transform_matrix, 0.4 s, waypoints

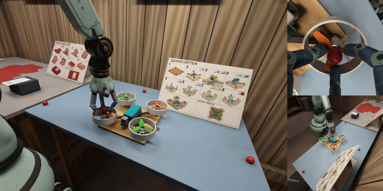R 274 -93 91, 0 0 -100, -32 95 0, 30, tips 0 -23 147, 20 11 147, -20 12 147. Base. Camera -109 -419 406, 83 33 -45, 40 -92 7
matrix: -0.947 -0.322 0.004 0.274 -0.322 0.947 0.000 -0.093 -0.004 -0.001 -1.000 0.091; gripper: 0.030; thumb: 0.000 -0.023 0.147; index: 0.020 0.011 0.147; middle: -0.020 0.012 0.147
base: 0.000 0.000 0.000

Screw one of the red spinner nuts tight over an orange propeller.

matrix: -0.929 -0.371 0.004 0.274 -0.371 0.929 0.000 -0.092 -0.004 -0.001 -1.000 0.091; gripper: 0.028; thumb: 0.000 -0.021 0.147; index: 0.018 0.010 0.147; middle: -0.018 0.011 0.147
